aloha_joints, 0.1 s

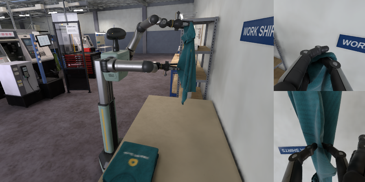R joints 92 7 -106 104 28 -101 -12, 643 85 510, 99 -7 -8, 7 100 0, 6, tips 0 -14 144, 23 101 130, 0 9 146, -23 99 132. L joints 152 0 -121 71 -74 -17 -99, 715 89 881, 94 34 -9, 34 -94 1, 0, tips 0 -8 140, 23 15 139, 0 -18 152, -23 13 140. Torso joints 873. Base. Camera 686 -1312 822, -29 88 -36, 95 30 -3
[2.647, -0.001, -2.104, 1.233, -1.292, -0.304, -1.736, 0.00, 0.000, -0.008, 0.140, 0.023, 0.015, 0.139, 0.000, -0.018, 0.152, -0.023, 0.013, 0.140, 1.606, 0.119, -1.856, 1.820, 0.491, -1.761, -0.203, 0.04, 0.000, -0.014, 0.144, 0.023, 0.101, 0.130, 0.000, 0.009, 0.146, -0.023, 0.099, 0.132, 0.873, 0.000, 0.000, 0.000]

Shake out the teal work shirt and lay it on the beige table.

[2.647, 0.000, -2.104, 1.233, -1.292, -0.305, -1.735, 0.00, 0.000, -0.025, 0.127, 0.023, 0.015, 0.138, 0.000, 0.018, 0.136, -0.023, 0.014, 0.138, 1.606, 0.119, -1.856, 1.820, 0.491, -1.762, -0.203, 0.00, 0.000, -0.002, 0.139, 0.023, 0.097, 0.134, 0.000, -0.008, 0.137, -0.023, 0.098, 0.133, 0.873, 0.000, 0.000, 0.000]
